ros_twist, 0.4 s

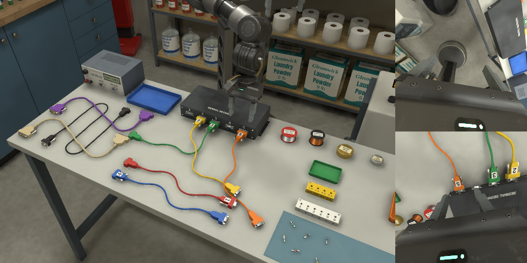R 686 -304 107, 9 -9 -99, -71 -70 0, 60. L 452 -69 336, 0 0 -100, 0 -100 0, 110. Camera 1543 -669 861, -72 18 -67, 27 96 -3

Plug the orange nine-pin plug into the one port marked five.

right_twist: {linear: {x: -0.054, y: -0.023, z: 0.106}, angular: {x: 0.00, y: 0.00, z: 0.00}}
right_gripper: {position: 0.060}
left_twist: {linear: {x: 0.000, y: 0.000, z: 0.000}, angular: {x: 0.00, y: 0.00, z: 0.00}}
left_gripper: {position: 0.110}
